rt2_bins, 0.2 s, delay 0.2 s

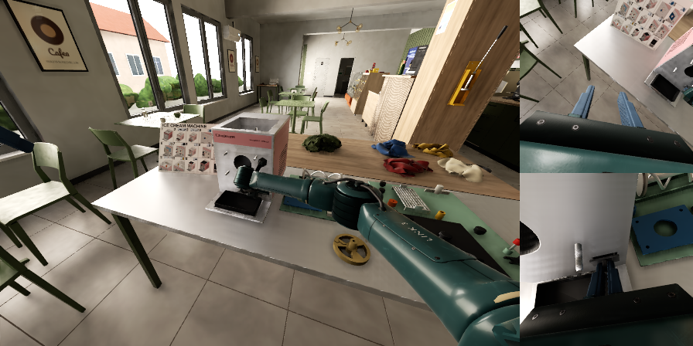R 696 -143 106, 62 -36 -70, -51 -86 0, 7. L 510 380 412, 64 0 -77, 0 -100 0, 43. Base. Camera 118 -18 531, 85 -18 -50, -20 -98 0

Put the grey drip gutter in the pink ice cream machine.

0 130 127 128 128 128 128 255 128 128 128 128 128 128 155 128 128 128
